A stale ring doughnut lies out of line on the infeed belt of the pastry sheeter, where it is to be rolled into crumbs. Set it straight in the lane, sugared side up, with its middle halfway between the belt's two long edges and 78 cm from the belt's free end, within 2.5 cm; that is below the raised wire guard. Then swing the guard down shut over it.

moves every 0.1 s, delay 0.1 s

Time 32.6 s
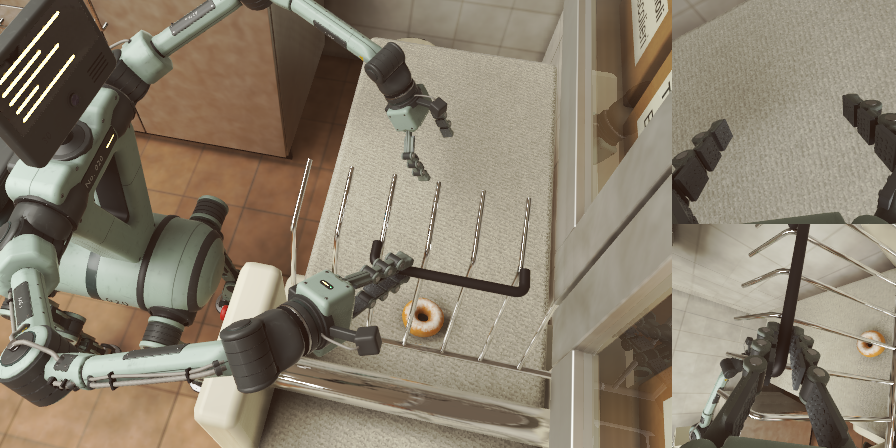C560 R522675334570539560490588454014e405691305 L554745433550583475455500411116e459694504

R506502525
R509506539498500500500
R511511548497499500500
R511516550497499501500
R511522550497499501500
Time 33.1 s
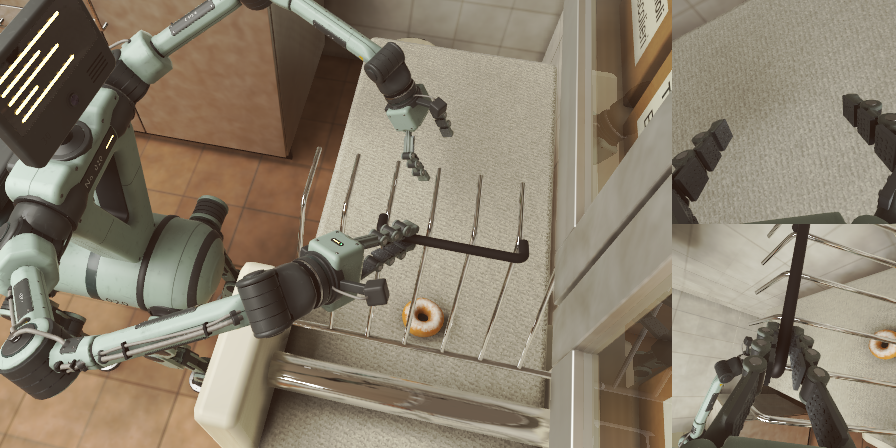C560 R527680353570543557489586450014e406688308 L554745433550583475455500411116e459694504

R510527548497499501500
R510531545497499501500
R509535541496499501500
R508539537497499501500
R507543532497499501500
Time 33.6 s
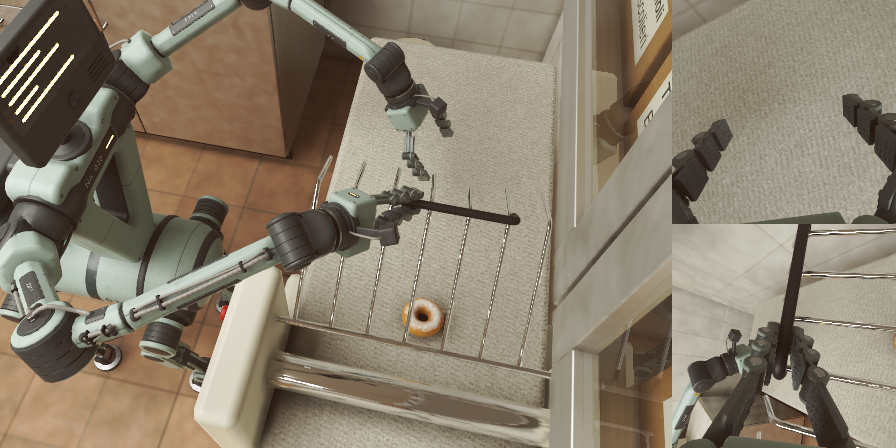C560 R532698376570547554488582444013e411686313 L554745433550583475455500411116e459694504

R506546528496499502500e513509505
R505549523496499502500e515518500
R503548517497499502500e514522497
R502543511498499501500e511521496
R501535505498499501500e508516497
